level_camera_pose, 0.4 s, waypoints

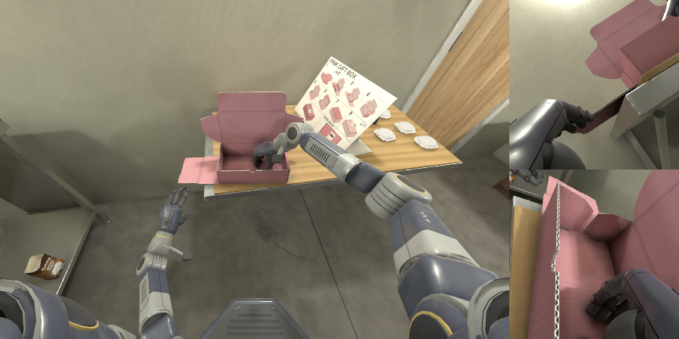R 33 577 518, 0 100 1, -87 -1 49, 26, tips 15 26 124, 21 67 125, 4 67 125, -13 67 122, -27 69 109. L -264 649 395, 18 45 87, -9 89 -45, 96, tips 15 12 123, 21 -106 124, 4 -106 125, -13 -107 121, -27 -102 103. Base. Head 0 49. Camera 1366, 0 75 66, 100 0 0
R508644379500600501413499549026t500500500i500500500m500500500r500500500l500500500 L434662349518545587491589455096t500500500i500500500m500500500r500500500l500500500 B500500500 E500500

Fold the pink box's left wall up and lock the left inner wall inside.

R508647379500600500412500548004t501518495i499490497m500495498 L433663357517542589492591459096i501499499r500501500l499498499
